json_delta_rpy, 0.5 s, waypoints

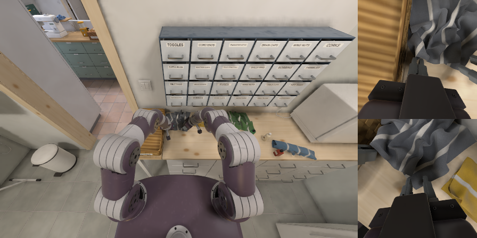R 569 -57 36, 28 32 -91, 75 -66 0, 30. L 550 85 38, 42 -1 -91, -1 -100 0, 6. Base. Head 0 52. Camera 19 0 831, 62 0 -78, 0 -100 0

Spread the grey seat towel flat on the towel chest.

{"right": {"position": {"x": 2.8, "y": -0.1, "z": -18.0}, "rotation": {"roll": 0.0, "pitch": 0.2, "yaw": 0.0}}, "left": {"position": {"x": 17.1, "y": -0.4, "z": -19.4}, "grip": 0.08}, "base": {"forward": 0.1, "left": 0.1, "turn_left": 0.0}}
